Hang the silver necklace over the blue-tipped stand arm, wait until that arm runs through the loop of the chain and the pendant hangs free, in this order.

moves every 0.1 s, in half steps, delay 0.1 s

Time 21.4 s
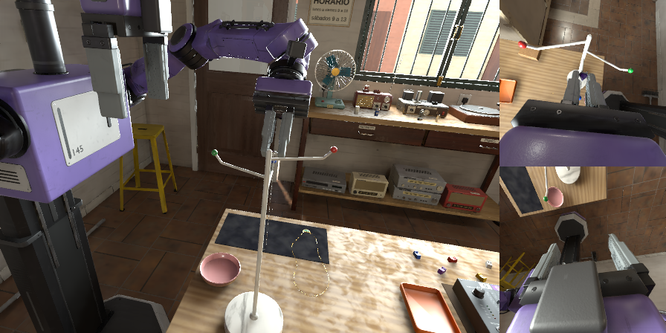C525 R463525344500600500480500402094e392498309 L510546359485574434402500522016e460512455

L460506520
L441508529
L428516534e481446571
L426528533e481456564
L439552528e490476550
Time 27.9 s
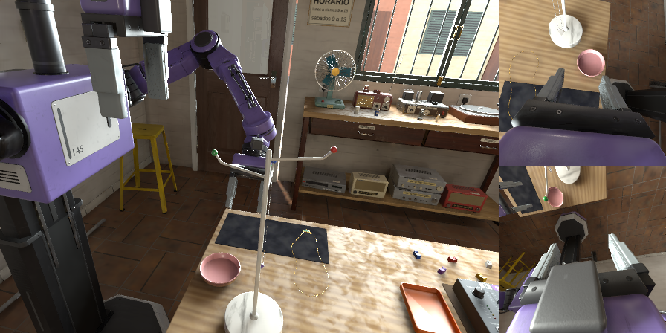C525 R463525344500600500480500402094e392498309 L500598393486574434402500522066e467516490

hold
hold
hold
hold
hold
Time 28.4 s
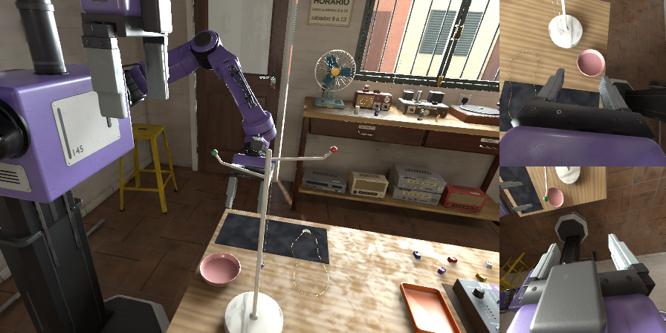C525 R463525344500600500480500402094e392498309 L500598393486574434402500522066e467516490

hold
hold
hold
hold
hold
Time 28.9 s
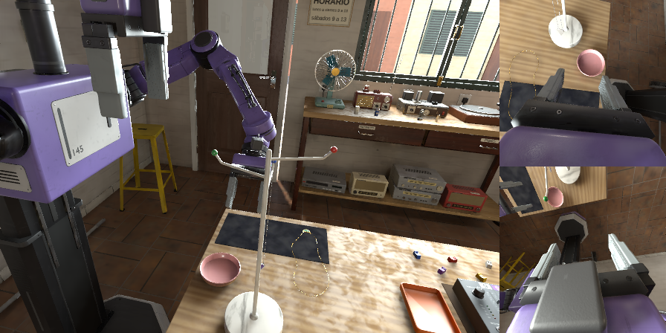C525 R463525344500600500480500402094e392498309 L500598393486574434402500522066e467516490

hold
hold
hold
hold
hold
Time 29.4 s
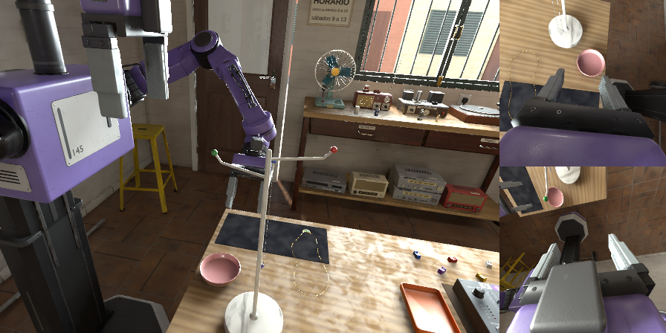C525 R463525344500600500480500402094e392498309 L500598393486574434402500522066e467516490

hold
hold
hold
hold
hold
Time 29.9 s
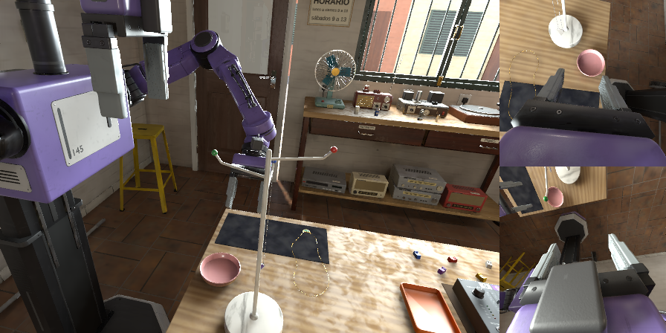C525 R463525344500600500480500402094e392498309 L500598393486574434402500522066e467516490

hold
hold
hold
hold
hold
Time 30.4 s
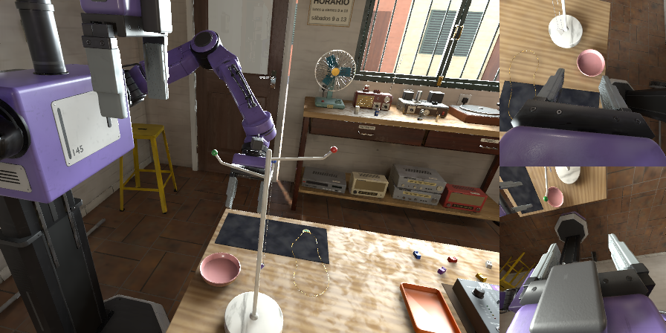C525 R463525344500600500480500402094e392498309 L500598393486574434402500522066e467516490

done
